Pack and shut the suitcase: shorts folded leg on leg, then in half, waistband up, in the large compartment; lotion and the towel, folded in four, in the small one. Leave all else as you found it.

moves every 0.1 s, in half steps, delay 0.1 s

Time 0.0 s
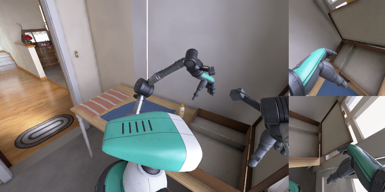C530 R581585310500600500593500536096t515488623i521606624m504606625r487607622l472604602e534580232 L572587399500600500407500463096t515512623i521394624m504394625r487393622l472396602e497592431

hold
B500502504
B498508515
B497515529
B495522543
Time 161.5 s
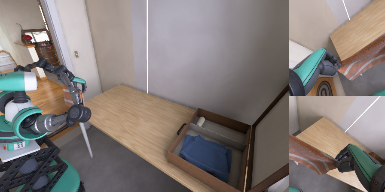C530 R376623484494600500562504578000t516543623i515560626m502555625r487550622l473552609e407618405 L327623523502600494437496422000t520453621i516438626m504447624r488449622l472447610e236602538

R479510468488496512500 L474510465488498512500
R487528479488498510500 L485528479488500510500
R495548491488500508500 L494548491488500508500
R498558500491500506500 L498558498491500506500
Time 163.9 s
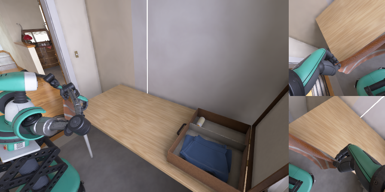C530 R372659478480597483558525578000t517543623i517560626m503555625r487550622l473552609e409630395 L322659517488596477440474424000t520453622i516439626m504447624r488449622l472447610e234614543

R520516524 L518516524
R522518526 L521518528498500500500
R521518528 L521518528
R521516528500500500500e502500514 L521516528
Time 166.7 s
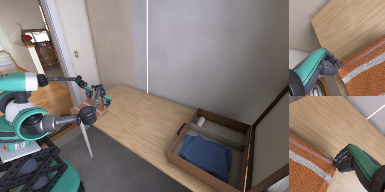C530 R406683522478595480557530577000t517542623i517560626m503555625r487550622l473552609e408637426 L356683560486595473440470426000t521453622i516439626m504447624r488449622l472447610e262626547

R523510530 L521512530500500502500
R521510530500500500500 L523510530
R523510529500500502500 L523510529e532504491
R523510529 L523510529500500500500e532504489
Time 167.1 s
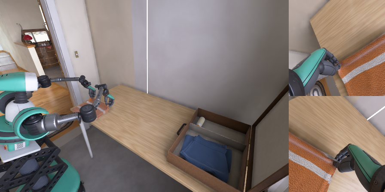C530 R411685528477595479557531576000t517542623i517560626m503555625r487550622l473552609e405638433 L361685567484595472440469426000t521453622i516439626m504447624r488449622l472447610e269629546

R523510530 L523508530
R523510530 L523510530498498500500
R521508528498500500500 L523510530
R516506523 L518506524500500500500
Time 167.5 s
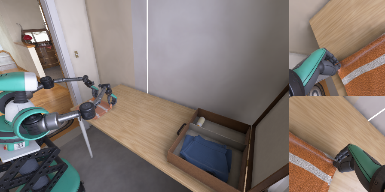C530 R416688535476595478557532576000t517542623i517560626m503555625r487550622l473552609e402639441 L366688573484594471441468426000t521453622i516439626m504447624r488449622l472447610e276631543

R512502514500500500500 L512502514
R505500505 L505500507
hold
hold
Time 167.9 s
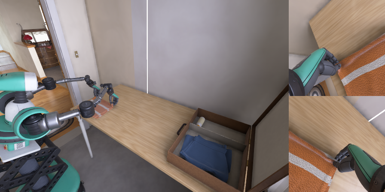C530 R418688538476594477556532576000t517542623i517560626m503555625r487550622l473552609e399639446 L368688576484594471441468426000t521453622i516439626m504447624r488449622l472447610e282632541

hold
R500498500t503528485i503477491m502492496 Lt499477488i504522492
Rt501516493i503484494m502496498r500503500l499503500 Lt497489495i504517495m500502499r500497500l500497500
R502498502t499499500i504494498m501502500r500507500l499508500 L500498502t494506501i502507498m500496500r500492500l500495500
R502498502502500498500t498494501i503498499m500503500r500507500 L502498502t492511503i500504499m500495501l499493500
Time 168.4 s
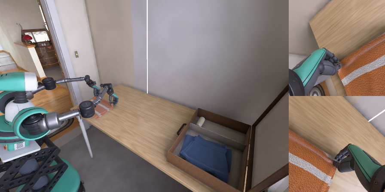C530 R418688538476595477556532576001t517542623i518560626m504555625r487550622l473553609e399639446 L368689576484595471441468426000t523453622i521439627m504447624r488449622l472447610e281632541

R502498502t496489501i502503499m500507500r500510500l500507500 L504498503502500498500t491517502i501498498m500490501r500492500l500492500
R504500503t497494500i501500499m500503500r500504500l501503500 Lt493511502i501500499m500495501r500497500l500495500
R501500504502500498500t498491500i501505499m500506500r500507500l501507500 L502498502502500498500t497510500i500494500m500493500r500493500l500493500
R501498504t500497500i500502500m500502500r500503500l500504500 L503498505502500498500t500502500i500497500m500498500r500497500l500496500
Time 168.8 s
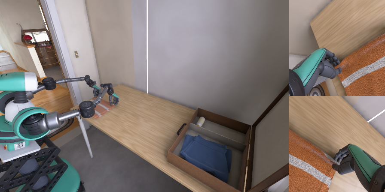C530 R419688538477595478557531576014t515532624i521561625m504562625r487561622l472561609e399639447 L369688577485595472441469426014t514468624i521439625m504438625r488440622l472438610e282632541

R504498503502500498500t500494500i500507500m500506500r500508500l500508500 L503498505502500498500t502505500i500492500m500494500r500492500l500492500
R505496505505500497500t501499500i500503500m500503500r500503500l500504500 L503498505505500497500t502500500i500498500m500498500r500498500l501497500
R507496507505500497500t500494500i500508500m500507500r500508500l500508500 L507498507505500497500t501506500i500493500m500494500r500493500l500493500
R508496512505500495500t500498500i500502500m500502500r500502500l500502500 L510494512505500495500t500502500i500498500m500498500r500498500l500498500
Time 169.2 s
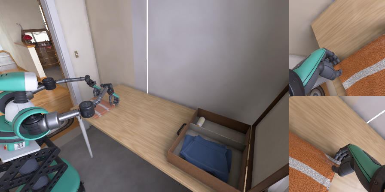C530 R419688540479596481557528577025t515527624i521566625m504567625r487567622l472569609e399639446 L369688578486596475440472425025t515473625i521433625m504433625r488433622l472431610e282632541

R518488524512502492500t500493500i500507500m500506500r500506500l500506500 L518488524512498490500t500507500i500493500m500494500r500493500l500494500
R525478533517502487500t500498500i500502500m500502500r500502500l500502500 L523478532517498487500t500502500i500499500m500498500r500498500l500499500
R515462521514498488500t500493500i500507500m500507500r500507500l500507500 L515462519514498488500t500507500i500494500m500494500r500494500l500494500
R500448502511496494500t500498500i500502500m500502500r500502500l500502500e511478482 L502448502510496492500t500502500i500499500m500498500r500499500l500498500e483470507
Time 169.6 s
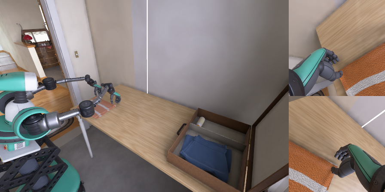C530 R423686545485598488559519578036t515521624i521573625m504572625r487573622l472575610e398639448 L373686583493598482439481423035t515478625i521428625m504428625r488427622l472425610e283632540

R492434488509494497500t500493500i500506500m500507500r500506500l500506500e517472473 L492434490505494495500t500507500i500493500m500494500r500494500l500493499e477460506
R489428482506490499500t500498500i500502500m500502500r500502500l500502500e515474472 L487428481503494496500t500501500i500498500m500498500r500498500l500499499
R486432477506484499500t501493500i500506500m500506500r500507500l500506499e516480468 L483434471503490494500t500506500i500494500m500494500r500493500l500494500
R484440477506480499500t501498500i500502500m500501500r500502500l500502499e516482466 L479440460505484495500t500502500i500499500m500498500r500498500l500499500
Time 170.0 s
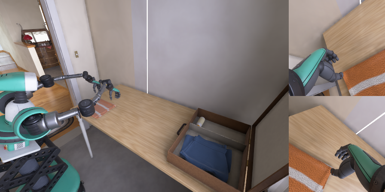C530 R423673544488599494556512582047t514516624i521578625m504578625r487578622l472581610e401634443 L373673582498599487441488420045t515483625i521423625m504423625r488422622l472420609e278625542

R484452473506476499500t500494500i500505500m500505500r500505500l501504500 L477452445503480494500t500507500i500494500m500494500r500494500l501497500
R487464471506474501500t500498500i499502500m500502500r500501500l500502500 L477462435503478496500t500502500i500498500m500499500r500499500l500499500
R488468474506474501500t500496500i499503500m500504500r500503500l500502500 L480470429503476496500t500504500i500496500m500496500r500496500l501497500
R486474475504474501500t500498500i500502500l500502500 L481474426503476496500m500498500r500498500l500497500
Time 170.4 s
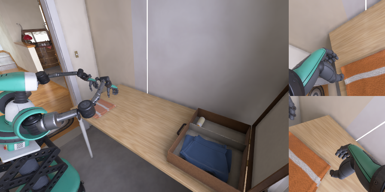C530 R419662538490599497541507591057t515511624i521582625m504582625r487583622l473585609e404632435 L368662571505599490453494412055t515489625i521418625m504418625r487417622l473417609e269617543

R486478475504472501500t500498500i500502500r500502500 L481478426501474496500t500503500i500497500m500497500r500497500
R488482476504472501500t500498500i500502500m500501500r500502500 L483480424500474498500m500498500l500498500e502470488
R488486478504472501500l500501500 L485486422502474498500l500498500e507468485
R488488478506472503500t500499500 L488490421502474498500
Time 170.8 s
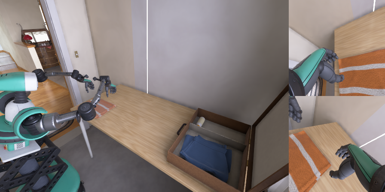C530 R417657533490600498521504598061t515509624i521585625m504585625r487585622l472587609e406632429 L365657556510599494471497404061t515491625i521415625m504415625r487415622l473414609e267612542

R487496479504470503500 L490498421502472498500
R487494483504470503500 L494496422502470498500
R485500483504470503500 L496500420502470498500
R487500483504470503500 L500500419502472498500e548480470
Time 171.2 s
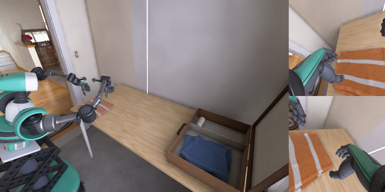C530 R414656529489599499499501600062t515508624i521585625m504585625r487586622l472588609e408634426 L363656539513599499491500400061t515491625i521415625m504415625r487414622l473412609e272607538

R486500487504470503500 L504500419502472498500
R486498489504472503500 L506500420502470498500
R485500491502472502500 L508500420502470498500e559484454
R487500492501472504500 L509500424502472498500e553470442
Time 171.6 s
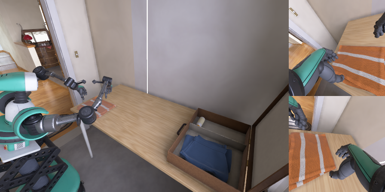C530 R411656526488599500477497597062t515508624i521585625m504585625r487586622l472588609e408636426 L363656521515599504513502401061t515491625i521415625m504415625r487414622l473412609e283603531

R489500494501478504500 L506500442502478498500e537472450
R492498497500486502500 L504500464500486498500e522482465
L503500484500494500500e511492484
hold
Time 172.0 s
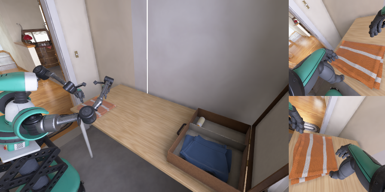C530 R408656524486599498462496592062t515508624i521585625m504585625r487586622l472588609e407637428 L365656509516598509530504405061t515491625i521415625m504415625r487414622l473412609e291598521

hold
hold
hold
hold
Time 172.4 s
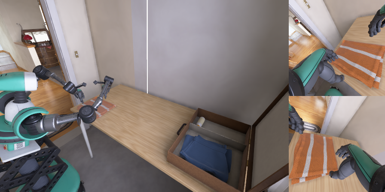C530 R408656525486599498461497592062t515508624i521585625m504585625r487586622l472588609e407637429 L365656509515598509530504405061t515491625i521415625m504415625r487414622l473412609e292598520

B500497503
B500490513
B501479526
B502467539
R505502497 B502457551
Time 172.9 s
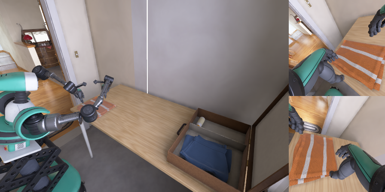C530 R407656527486599497458497591062t515508624i521585625m504585625r487586622l472588609e410637431 L364656510515598509534504406061t515491625i521415625m504415625r487414622l473412609e291598518

B503449561
B504444567
B504442571
B504441572
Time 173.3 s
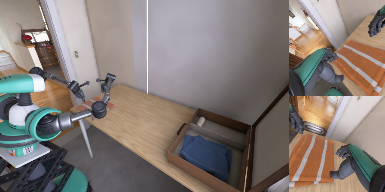C530 R405656537487599495443497582062t515508624i521585625m504585625r487586622l472588609e424637443 L366656512513598512550504413061t515491625i521415625m504415625r487414622l473412609e292598508

B505442571
B504445567
B503451560
B502459550
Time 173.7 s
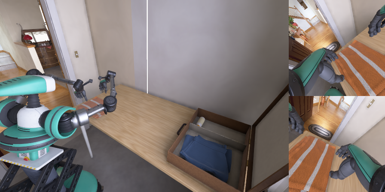C530 R399656548488599492426496568062t515508624i521585625m504585625r487586622l472588609e438637460 L367656516510598515567504426061t515491625i521415625m504415625r487414622l473412609e295598496

B502468538
B501479526
B500490512
hold
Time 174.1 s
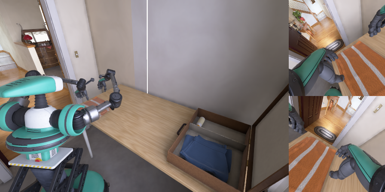C530 R395656554489599491419496558062t515508624i521585625m504585625r487586622l472588609e444637472 L367656518508598516576504435061t515491625i521415625m504415625r487414622l473412609e298598489

hold
hold
hold
hold
